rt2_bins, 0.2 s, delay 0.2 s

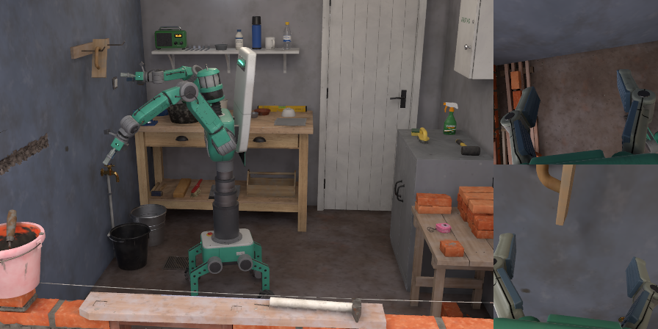R 585 -333 1374, 98 -21 0, -19 -91 -36, 116. L 625 450 1081, 56 -10 -82, -18 -98 0, 90. Base. Camera 286 3126 1881, -13 -94 -30, -99 14 -1

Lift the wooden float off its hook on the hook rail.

0 145 130 136 128 128 125 57 128 128 128 128 128 128 58 128 128 128
